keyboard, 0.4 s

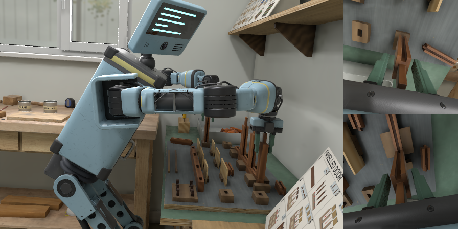R 369 331 1160, 0 100 0, 100 0 0, 40. L 218 333 1698, 0 100 0, -100 0 0, 43. Base. Camera 504, 1 18 98, 100 -6 0

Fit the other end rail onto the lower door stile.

R> r31 w1 L> f8 x42
